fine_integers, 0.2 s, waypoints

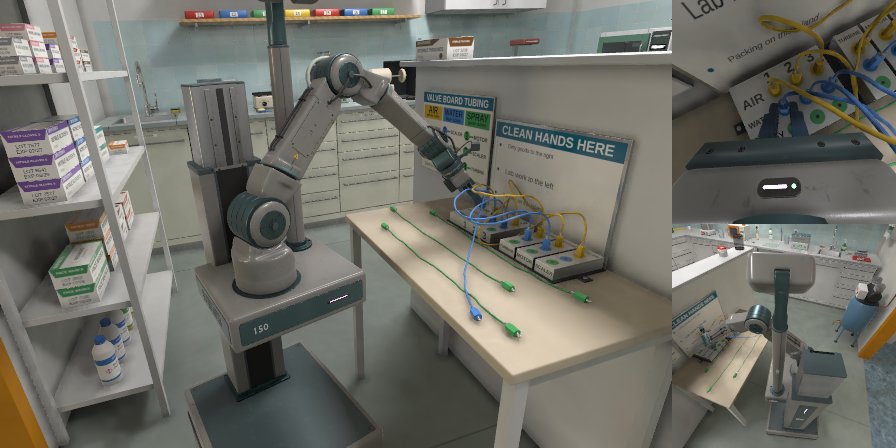R 142 654 789, 39 51 -77, 80 -60 0, 16. Base. Camera 884 -295 1193, -79 48 -37, 53 84 -5
14210,65370,78899,-24175,-12073,-8754,1574,0,0,0

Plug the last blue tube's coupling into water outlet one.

14435,65664,78740,-24085,-12038,-8802,0,-1,8,-2
